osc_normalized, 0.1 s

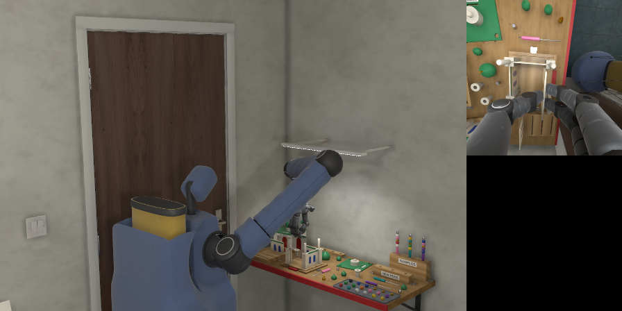R 711 -86 181, -5 1 -100, -100 4 5, 0, tips 0 -11 176, 15 9 177, -15 9 178. Base. Camera -1580 -1869 1049, 71 69 -16, 70 -72 -1

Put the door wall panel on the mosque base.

[-0.016, 0.001, -0.001, 0.000, 0.000, 0.000, 1.00, 0.000, 0.000, 0.000, 0.000, 0.000, 0.000, 0.000, 0.000, 0.000, 0.000, 0.000, 0.000]
